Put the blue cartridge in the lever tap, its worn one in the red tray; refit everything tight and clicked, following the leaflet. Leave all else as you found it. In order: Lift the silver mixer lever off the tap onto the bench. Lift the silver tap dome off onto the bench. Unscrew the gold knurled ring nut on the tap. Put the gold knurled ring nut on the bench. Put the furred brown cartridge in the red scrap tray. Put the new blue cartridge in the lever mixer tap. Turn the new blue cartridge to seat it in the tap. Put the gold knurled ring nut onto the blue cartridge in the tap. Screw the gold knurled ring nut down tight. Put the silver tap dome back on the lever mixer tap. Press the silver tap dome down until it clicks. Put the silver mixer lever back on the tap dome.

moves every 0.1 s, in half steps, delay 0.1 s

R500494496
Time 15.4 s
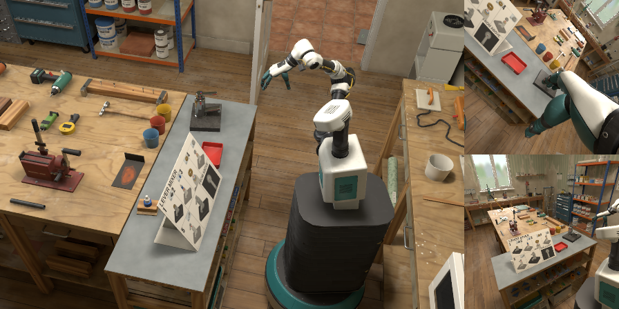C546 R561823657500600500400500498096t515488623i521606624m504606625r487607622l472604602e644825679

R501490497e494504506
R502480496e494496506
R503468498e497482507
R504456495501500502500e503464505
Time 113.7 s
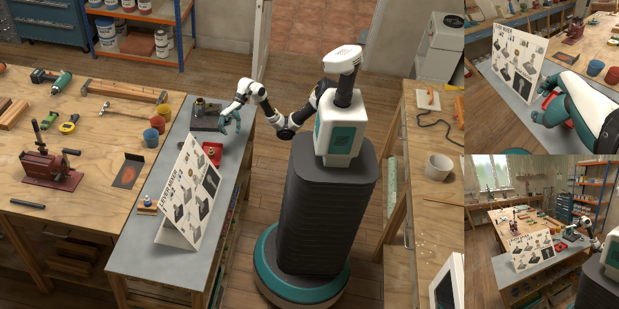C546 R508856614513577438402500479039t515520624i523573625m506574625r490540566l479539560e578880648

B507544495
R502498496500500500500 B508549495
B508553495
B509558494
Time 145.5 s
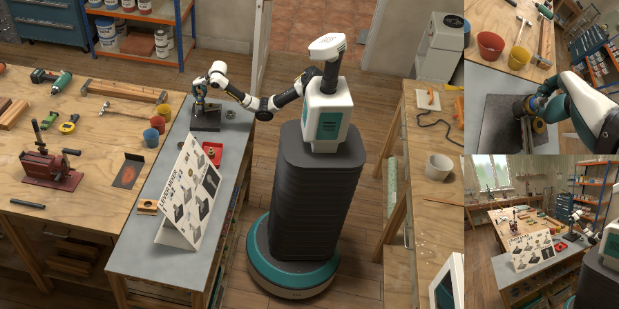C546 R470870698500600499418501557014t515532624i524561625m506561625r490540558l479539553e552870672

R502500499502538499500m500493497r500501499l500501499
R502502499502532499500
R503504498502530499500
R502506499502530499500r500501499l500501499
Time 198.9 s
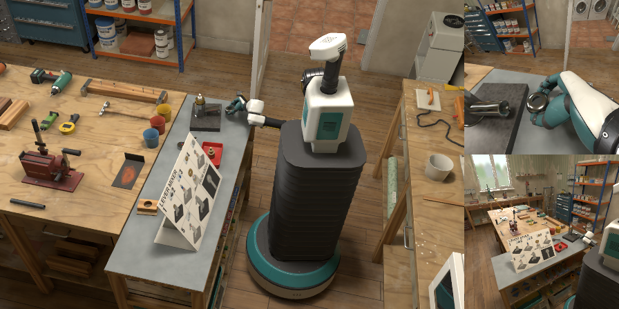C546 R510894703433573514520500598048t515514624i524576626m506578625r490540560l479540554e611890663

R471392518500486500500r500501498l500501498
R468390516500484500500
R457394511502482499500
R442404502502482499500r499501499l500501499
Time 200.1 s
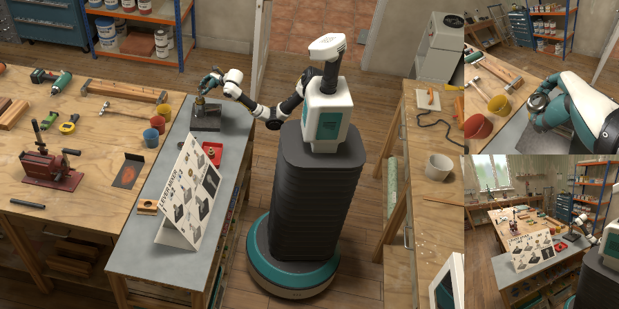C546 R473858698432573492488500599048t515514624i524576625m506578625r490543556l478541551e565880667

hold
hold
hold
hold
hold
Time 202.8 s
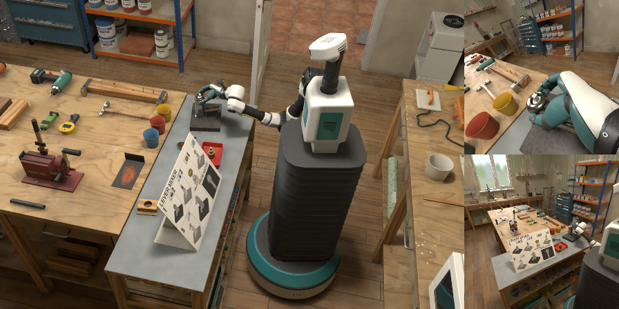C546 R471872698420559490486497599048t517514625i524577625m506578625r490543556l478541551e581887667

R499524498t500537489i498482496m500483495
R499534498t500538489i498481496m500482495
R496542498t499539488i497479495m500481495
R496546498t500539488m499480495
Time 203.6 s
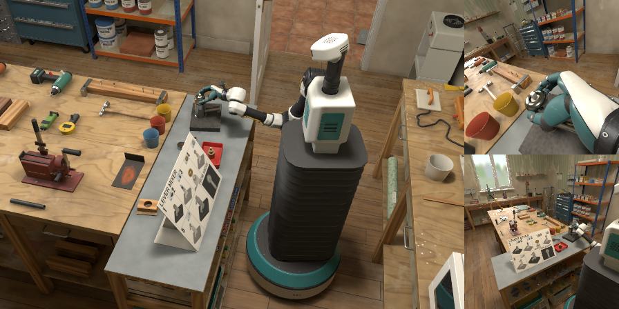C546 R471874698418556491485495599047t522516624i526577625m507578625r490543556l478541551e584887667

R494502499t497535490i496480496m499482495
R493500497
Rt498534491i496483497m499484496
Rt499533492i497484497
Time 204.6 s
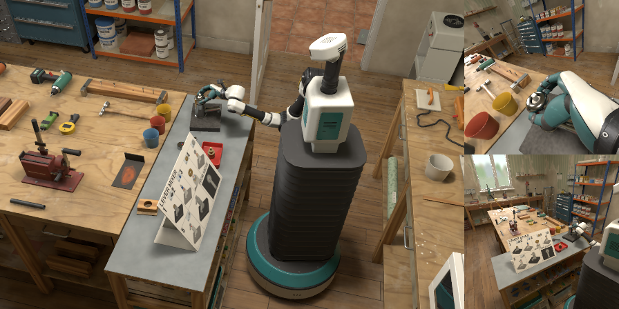C546 R471873698420559490486497599047t519515624i525576625m506577625r490543556l478541551e582887667

hold
hold
R496496498
R496494498
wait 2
R498492497t503531492
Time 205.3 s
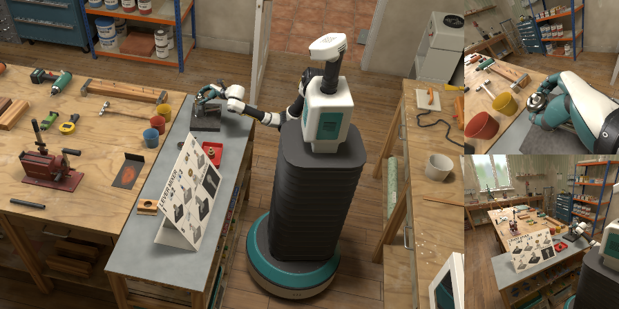C546 R471873698420559490486497599047t518515624i524576625m506577625r490543556l478541551e581887667

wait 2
R498472497t504530493i498485497
R498454497t504528494i498486498m500486497
R498438497t505526495i499487498m500487497
R501432497t508525495i500494499
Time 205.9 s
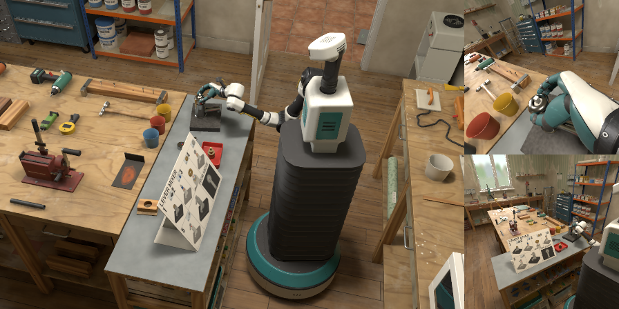C546 R470868698420559490486497599033t519523623i523567624m505576625r490543556l478541551e579886666

R502450496t495488503i501508502m501502502r500497510l501498509
R502456499
R502472499t494486503
Ri500502500m500502500
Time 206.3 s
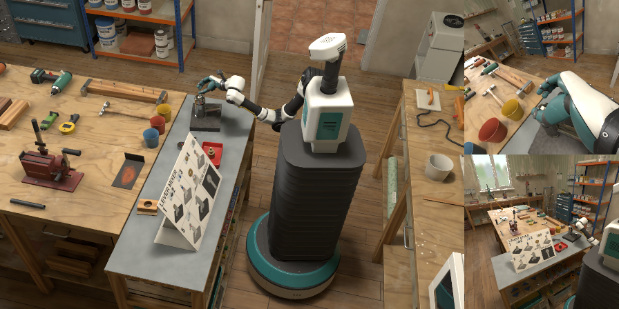C546 R471858698420559490486497599033t517523624i524572626m507572625r490540565l479539559e574884668

hold
R503498498501498497500t500493500i500507500m500506500
R510500501502494492500t500483500i500517500m500517500
R516502506501488487500t500484500
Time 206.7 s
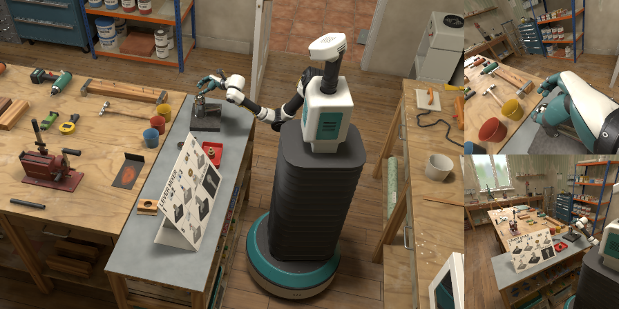C546 R471858698421560489485497599045t515517624i524577626m507577625r490540566l479539560e573884668

R522506508502484482500
R522506508501482480500
R519504507502484482500
R515502505500488486500
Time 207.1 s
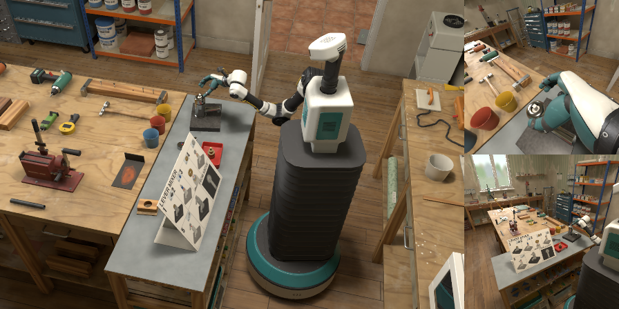C546 R475860699430569482474499597071t515504624i524589626m507590625r490540566l479539560e575882677

R507500500500494493500
R503498498501498497500
hold
hold
hold
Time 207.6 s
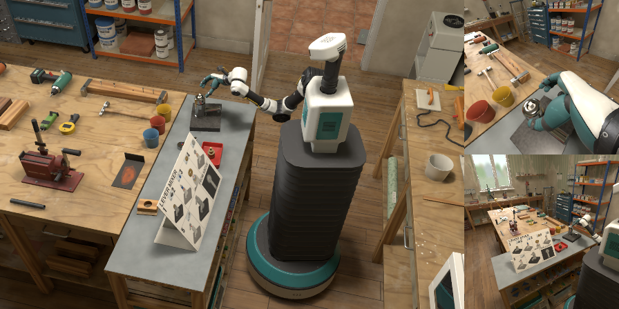C546 R476861700434573479470500595071t515504624i524590626m507590625r490540566l479539560e576881682

R488516493
R475534490
R471542488
R476538489t500507500i500495500m500494500
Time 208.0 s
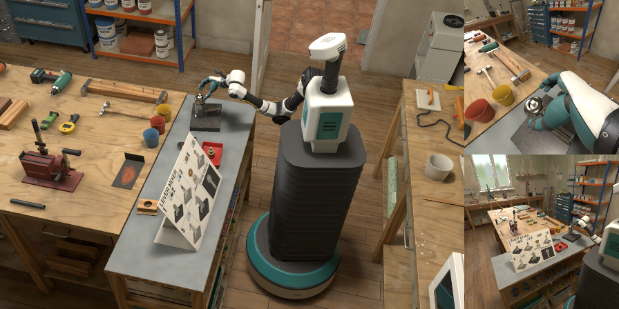C546 R473866699435573479470500595071t515504624i524590626m507590625r490540566l479539560e575882679

R487536492t500513500i500489500m500488500
R494530494t500512500i500489500m500488500
R499518498t500511500i500489500m500489500
Rt500508499i500498499m500498499r500500499l500500499
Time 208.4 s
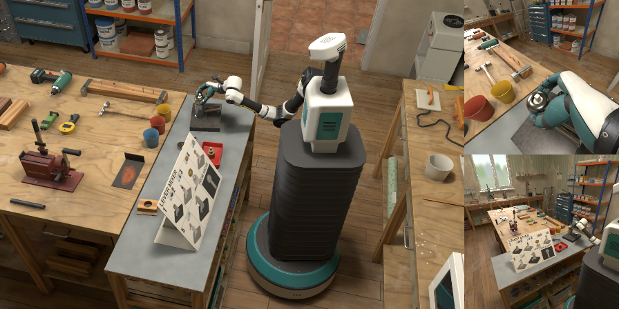C546 R470873698434573480470500595052t516513625i524579626m507579625r490540566l479539560e576883674

Rt501523496i499492498m499492497r500500497l500500497
Rt502537490i498486497m499486495
Rt501537490i498484498m499485496r500500497l501500497
R502502499t501539489i498480497m500481495r500500497
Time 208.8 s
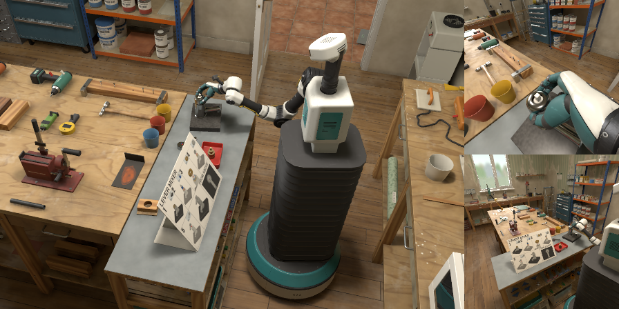C546 R470873698434572479470500595049t517515624i524579625m506578625r490540563l479539557e576883674

R502508496l501501498
R502514496i498480496r500500497l500500498
R502518496t501539488l500500498
R501522497r500501497l500500498
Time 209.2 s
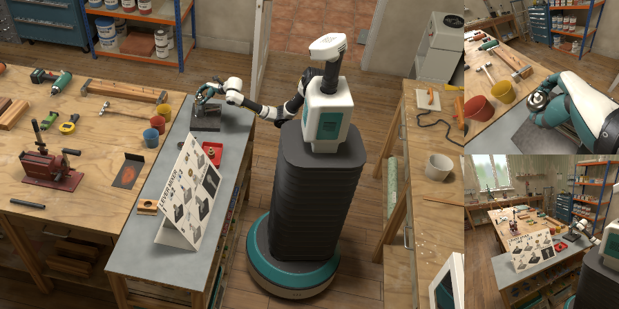C546 R470873698433572480470499595048t517515624i524579625m507578625r490540560l479540554e577884674

R501522497
R501524497l500501498
R499526498
R499526498t501538488r500501499
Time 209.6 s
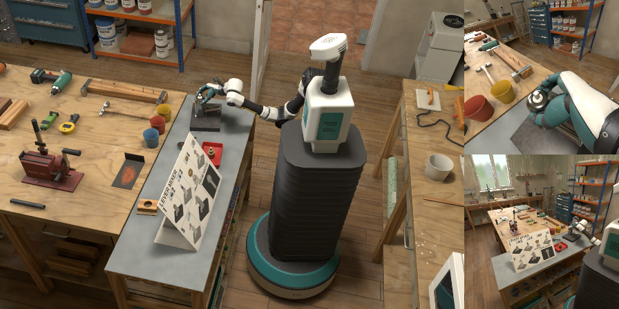C546 R471875698433571480470498595048t517515624i525578625m508578625r490541557l479541552e578884674

hold
hold
R498518497t501537489i497482497r499501499l500501499
R498512497
R498506497
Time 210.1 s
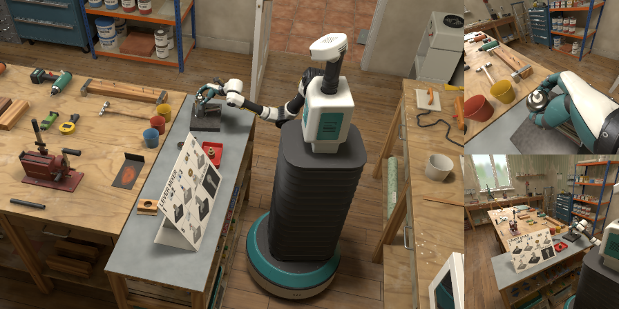C546 R471875698433571481470498595048t517515624i524578625m508578625r490542556l478542551e578884674

R500500496
R501498497
R501494497t502536490m498482496r500501500
hold
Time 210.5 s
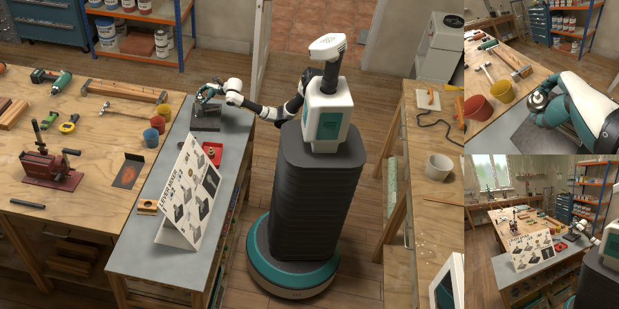C546 R470874698434572480470499595048t516515624i524578625m507578625r490542556l478542551e577884673

Rt503535490i499483497m499483495
Rt504534491i499484497
Rt504533491
Rm499484496
hold
R501494497
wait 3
R501492497
Rt505533492
hold
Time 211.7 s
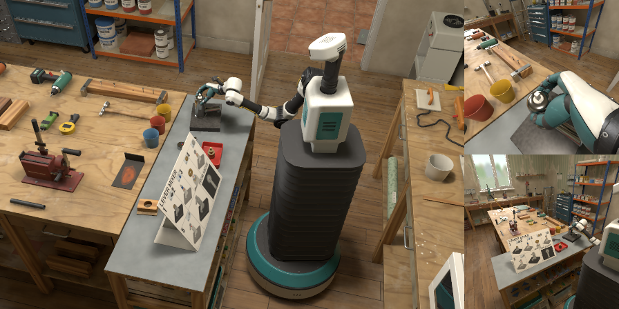C546 R470874698434573480471499596048t515515624i524578625m506578625r490543556l478542551e577884673

hold
R502490496
R502488496
hold
Rt507534491
hold
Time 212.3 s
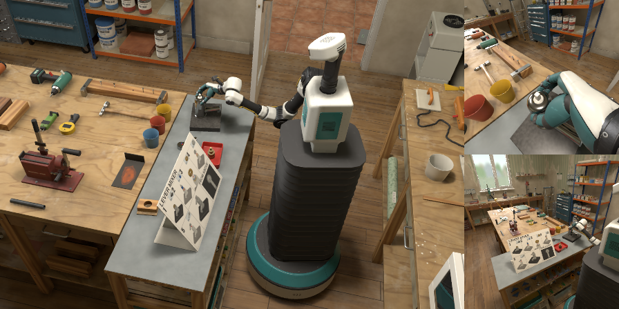C546 R470874698435573480471500596048t514515625i524578625m506578625r490543556l478542551e576884673

hold
R502490496t504518497i499492499m500492498
R502492496t499500500i500499500m500499500
Rt500498500i500502500m500502500
Rt501496500i500504500m500504500
Rt501489499i500510500m500509500r500499502l500499501
R502496499i500510500m500512500r500500504l501497503
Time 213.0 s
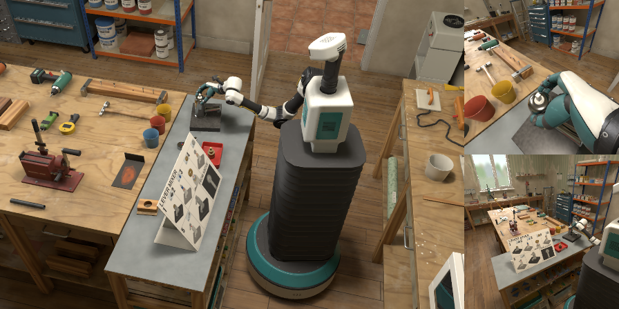C546 R470873697434572480470500595054t514512625i523581625m506582625r490543556l478542551e576884673

R500476500t501495500i500505500m500506500r500499504l500499504
R496452498500498500500t501506500i500495500m500495500r500498508l501499508
R478436488502492499500i500495500m500490500
R457432478502484499500t500506500i500495500m500495500
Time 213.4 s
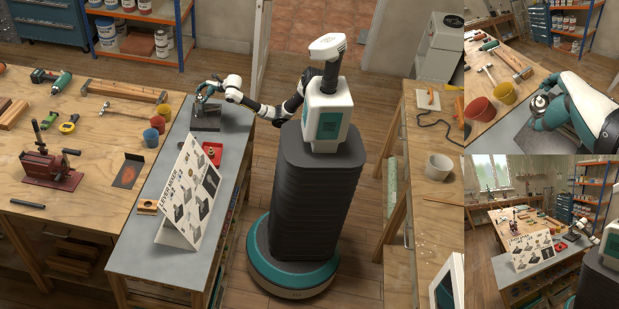C546 R470869697434572479470500595068t515505624i523588625m506589625r490541562l478540556e573882674

R436432463502476496500t500502500i500499500
R425436451502472496500t500509500i500496500m500497499r500500499l500500499
R427450431502468496500t500501500i501500500m500499500r500500501l500500499
R436468413502468499500t500510500i500494500m500494500r500500499l500500499
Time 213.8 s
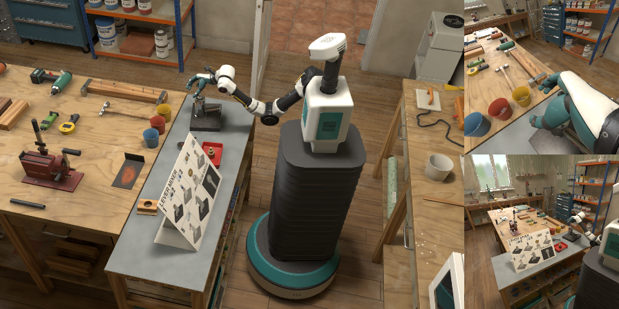C546 R458856691439574471456500590056t515512624i523583625m506583625r490540566l479539560e557875670

R450490401502466499500t500498500i500499500m500499500r500500501l500500501
R464514397503466498500
R481546408503466498500i500502500
R494574418502466499500
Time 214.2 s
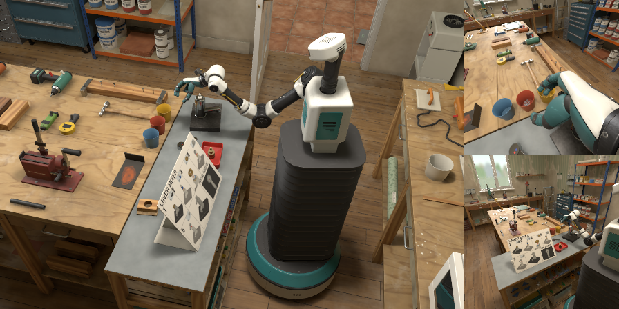C546 R447854672449576459436499577050t515515624i524580625m506580625r490540566l478539560e548870658

R508592435502468499500
R515600445502468499500
R516600451502470499500
R518596455501472497500
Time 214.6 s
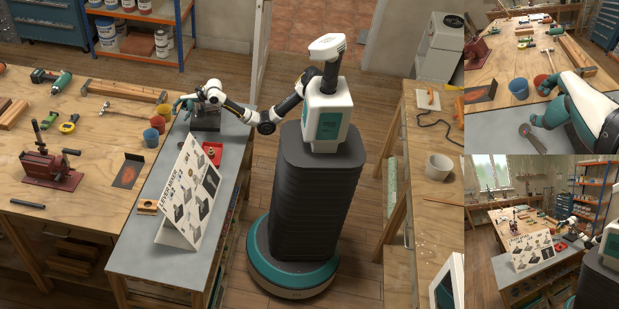C546 R447871658461577450420499560053t515513624i524581625m506581625r490540567l478539560e554875652

R515576464501478497500
R511554474502484499500
R507526486
R506508494500496500500
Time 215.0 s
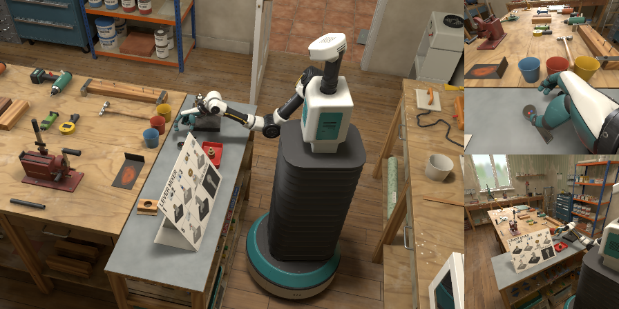C546 R450888650471578445412500547053t515513624i524581625m506581625r490540567l478539560e560879651

R502496499
hold
hold
hold
